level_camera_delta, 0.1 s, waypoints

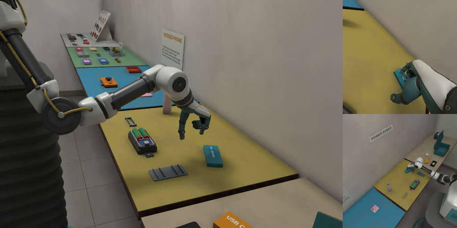R 97 418 843, 0 100 0, 84 0 54, 43, tips 15 7 124, 15 87 125, 6 44 74, -10 40 66, -21 39 60. Base. Camera 1381, 2 39 92, 100 -6 0

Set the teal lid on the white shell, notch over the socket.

R543500490499535500499t500500500i500500500m500500500r500500500l500500500 B500500499
